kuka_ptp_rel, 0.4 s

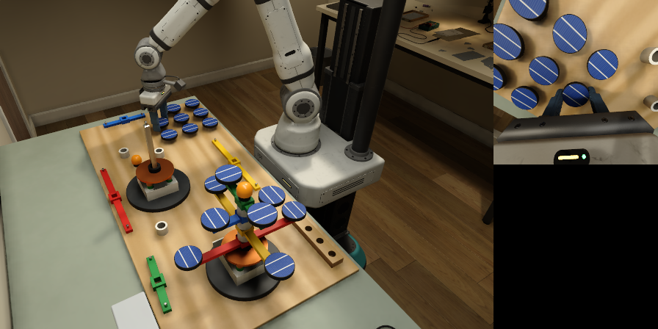R joints 27 15 119 0 47 18, 443 -198 880, 0 0 -100, 71 71 0, 48. Torso joints 384. Camera 708 792 1508, -39 -67 -63, -87 50 0

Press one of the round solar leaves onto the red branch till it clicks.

PTP_REL {A1 -5.86, A2 1.31, A3 -7.27, A4 0.03, A5 5.97, A6 5.84}
GRIP(38.2)
